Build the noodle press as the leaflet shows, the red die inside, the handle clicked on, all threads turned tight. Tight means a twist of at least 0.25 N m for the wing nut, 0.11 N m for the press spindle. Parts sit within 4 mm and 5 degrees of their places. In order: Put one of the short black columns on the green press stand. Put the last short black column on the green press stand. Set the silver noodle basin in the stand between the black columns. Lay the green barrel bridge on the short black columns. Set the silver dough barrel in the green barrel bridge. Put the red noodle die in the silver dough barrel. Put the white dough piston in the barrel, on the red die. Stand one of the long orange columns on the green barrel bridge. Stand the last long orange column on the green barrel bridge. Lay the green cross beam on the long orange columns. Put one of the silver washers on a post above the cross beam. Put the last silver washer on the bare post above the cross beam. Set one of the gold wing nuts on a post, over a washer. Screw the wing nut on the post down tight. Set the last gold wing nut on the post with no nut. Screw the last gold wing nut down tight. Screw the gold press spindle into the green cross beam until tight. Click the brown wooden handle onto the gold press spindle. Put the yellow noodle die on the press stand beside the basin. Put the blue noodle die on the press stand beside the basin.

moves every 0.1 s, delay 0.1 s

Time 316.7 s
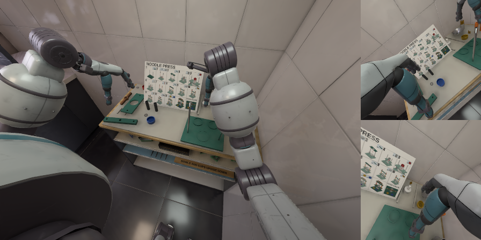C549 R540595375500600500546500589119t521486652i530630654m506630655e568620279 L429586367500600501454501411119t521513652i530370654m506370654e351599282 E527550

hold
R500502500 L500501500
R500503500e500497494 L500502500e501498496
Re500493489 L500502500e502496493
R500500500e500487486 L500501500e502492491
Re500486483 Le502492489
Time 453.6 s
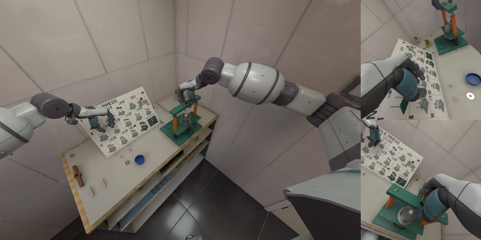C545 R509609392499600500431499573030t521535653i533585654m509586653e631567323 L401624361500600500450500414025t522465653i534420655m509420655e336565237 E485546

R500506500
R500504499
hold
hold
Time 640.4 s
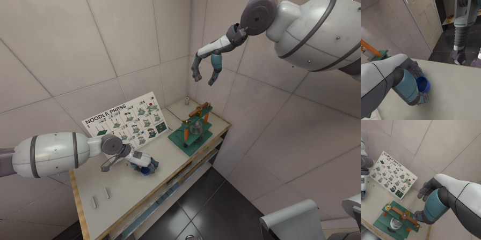C545 R526561374498600501424498565042t521527653i534589655m509590655e648537309 L453668320500600500400500502053t522480653i534406654m509406654e346563264 E485546

Lt500501500i500499500m500505500
Lt500497500i500501500m500501500
Lt500491499i499503500m500502499
Lt501485498i499507499m500505498
L500498500t501486498
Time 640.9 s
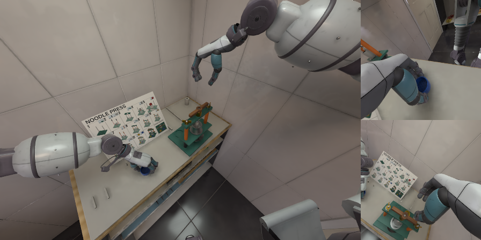C545 R526561374498600501424498565042t521527653i534589655m509590655e648537309 L453668320500600500400500502050t521478653i534408655m509408655e346563264 E485546

L500490500t501485498i500508499m500508498
L500481501
L501477503i499508499
L504477507500498500500e499487504
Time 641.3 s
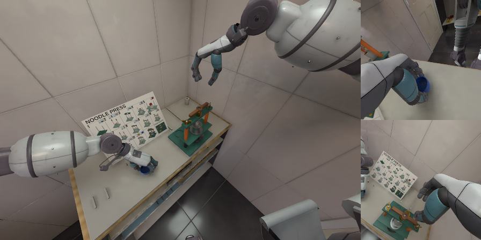C545 R526561374498600501424498565042t521527653i534589655m509590655e648537309 L453663320500600500400500502049t522478653i534409655m509409654e345560263 E485546

L509482520500494500500
L514487534500490500500
L518491545500487500500
L520494549500485500500e520495532
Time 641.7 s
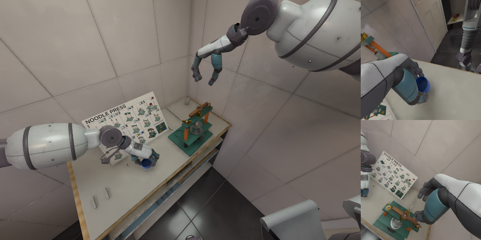C545 R527560373498600501424498565042t521527653i534589655m509590655e648537309 L458656329500600500400500492049t522478653i534409655m509409654e348557271 E485546

L522496550500484500500e522494535
L523496550500484500500e524494535
L525498548500484500500
L526498549501484500500
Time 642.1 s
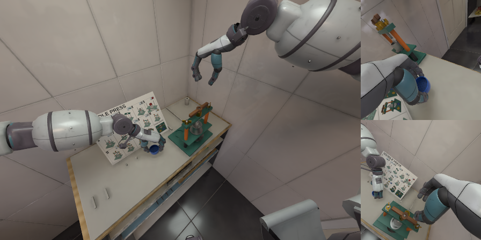C545 R526561373498600501424498565042t521527653i534589655m509590655e648537309 L467655349500600498405500470049t522478653i534409655m509409654e358555285 E485546

L530499547502484500500
L533501544502484500500
L538501541502484501500e535501533
L540501537501484501500e537503532
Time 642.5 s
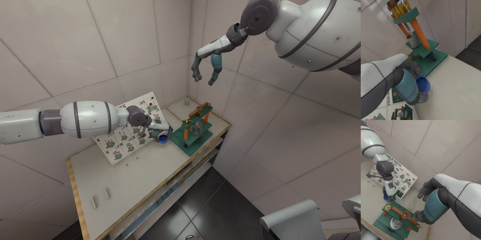C545 R526561373498600501424498565042t521527653i534589655m509590655e648537309 L480654367501600498414500450049t522478653i534409655m509409654e371556298 E485546

L541502533501486500500e537508528
L538503529501487500500e534513523
L530503523502490500500e527512517
L521502515502493500500
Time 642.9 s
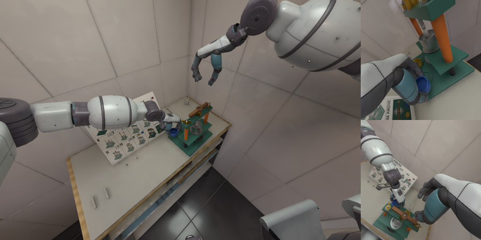C545 R526561374498600501424498565042t521527653i534589655m509590655e647537309 L496655380500600497425499434049t522478653i534409655m509409654e385559308 E485546

L511501508
L504500503501499500500
hold
hold
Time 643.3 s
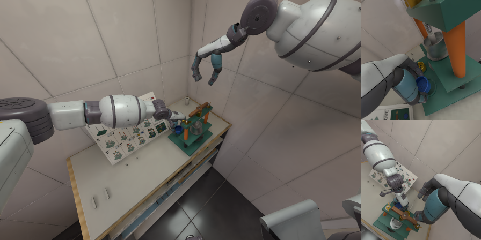C545 R526561374498600501424498565042t521527653i534589655m509590655e648537309 L500656383501600499428499431049t522478653i534409655m509409654e388561310 E485546

hold
hold
L503506500499500499500
L505512499498500499500
L505515499498500499500
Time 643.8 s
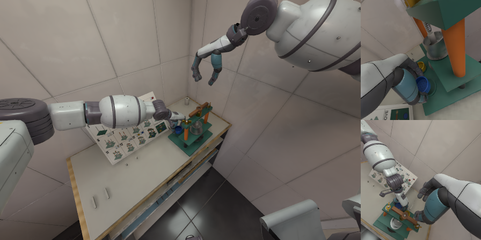C545 R526561374498600501424498565042t521527653i534589655m509590655e648537309 L501657383501600498428500431049t522478653i534409655m509409654e389563310 E485546

L504512500499500499500
L502509501
L501508500
L500507499
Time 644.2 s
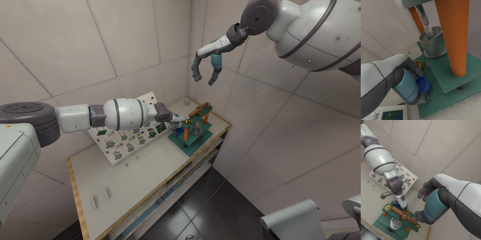C545 R526561373498600501424498565042t521527653i534589655m509590655e648537309 L502662383502600496428499431049t522478653i534409655m509409654e390565310 E485546

L500507499
hold
hold
hold
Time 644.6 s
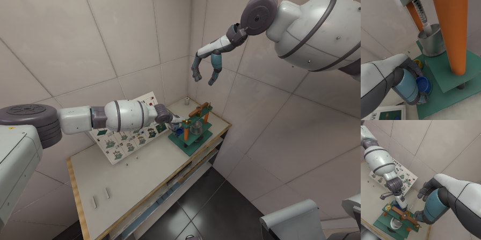C545 R526561374498600501424498565042t521527653i534589655m509590655e648537310 L502663383503600497428500431049t522478653i534409655m509410654e390567310 E485546

hold
L499505499t500488498i500505499m500504500
L499505499498500501500t500496500i500502500m500501500
Lt500501500i500499500m500499500
hold
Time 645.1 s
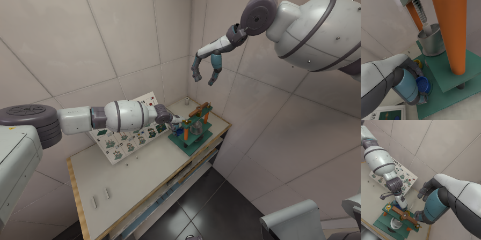C545 R526561374498600501424498565042t521527653i534589655m509590655e648537310 L502663383503600497428500431051t522480654i534409655m509409653e390567310 E485546

L499504500i500499500m500499501
L499501500t500500499i500499500m500498501
L499493499t500502500i500497500m500496502e499491502
L499483500t500506500i500492500m500491502e497486502
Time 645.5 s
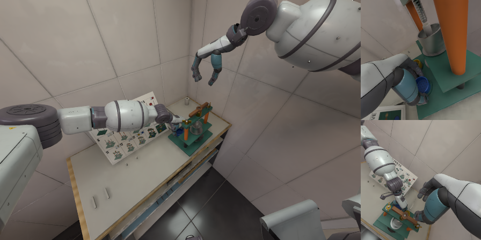C545 R526561373498600501424498565042t521527653i534589655m509590655e648537309 L502663383502600496428499431054t522481653i534407655m509407653e390566310 E485546

L498473500t500505500m500491501e494482500
L494470498500499500500t500502500m500495500e490481497
L480471492500497500500e478481489
L466475486500496500500t500499500e467482480
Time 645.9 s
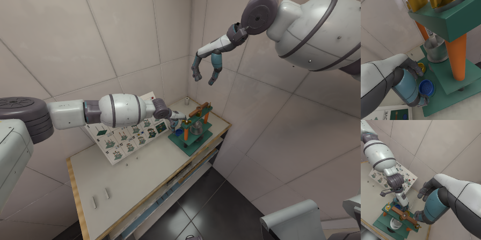C545 R526561373498600501424498565042t521527653i534589655m509590655e647537309 L498651381502600496429499430065t522485653i534400655m509400654e385558309 E485546

L455476483500495500500e460483473
L451476482500494500500e459483469
L450477481500494501500e459484466
L451478481500494501500e461484465
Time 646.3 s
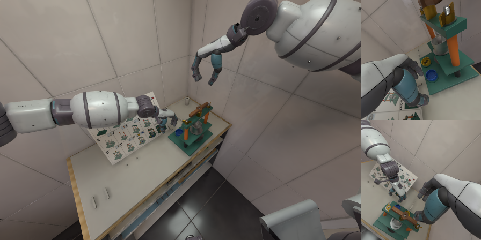C545 R526561374498600501424498565042t521527653i534589655m509590655e648537309 L479642375502600498435499424065t522485653i534400655m509400654e369552297 E485546

L451478481500494501500e463484463
L450479482500494500500e464485460
L449479481500494500500e466485458
L449479481500494501500e469485457
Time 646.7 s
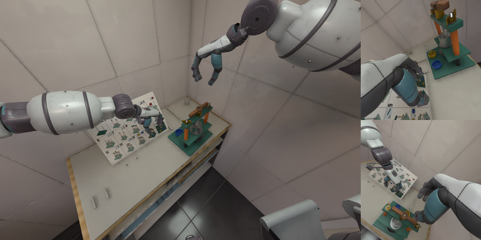C545 R526561373498600501424498565042t521527653i534589655m509590655e648537309 L459633367502600499441500419065t522485653i534400655m509400654e353546280 E485546

L452480482500494501500e472487458
L456480484500494501500e476488460
L465487486500495501500e482492468
L475490491500497501500
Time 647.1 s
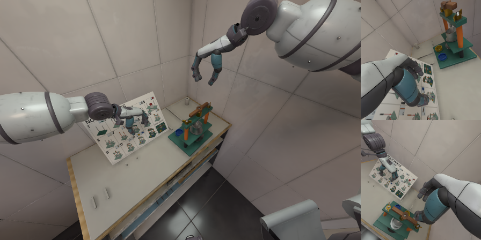C545 R527561373498600501424498565042t521527653i534589655m509590655e648537309 L441625361500600500448501414065t522485653i534400655m509400654e343541264 E485546

L488495496
hold
hold
hold
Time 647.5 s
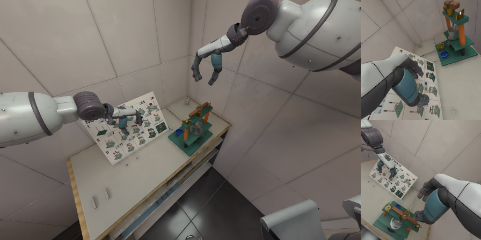C545 R527561373498600501424498565042t521527653i534589655m509590655e648537309 L437624360500600500449500414065t522485653i534400655m509400654e342540261 E485546

hold
hold
hold
hold
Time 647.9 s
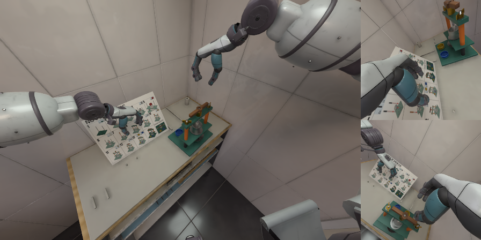C545 R527561373498600501424498565042t521527653i534589655m509590655e648537309 L438624360500600500449500414065t522485653i534400655m509400654e342540261 E485546

hold
hold
hold
hold
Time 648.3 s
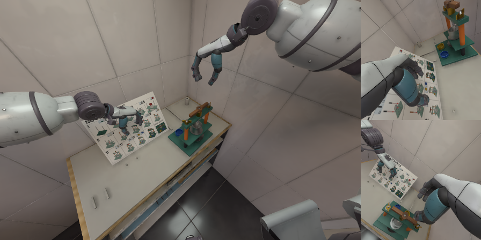C545 R526561373498600501424498565042t521527653i534589655m509590655e648537309 L438624360500600500449500414065t522485653i534400655m509400654e342540261 E485546

hold
hold
hold
hold
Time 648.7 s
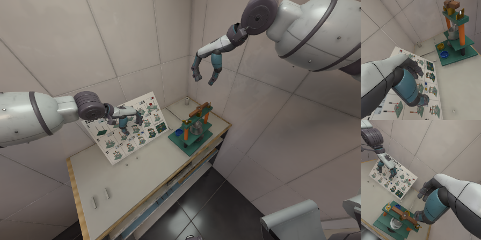C545 R527561373498600501424498565042t521527653i534589655m509590655e648537309 L438624360500600500449500414065t522485653i534400655m509400654e342540261 E485546

done
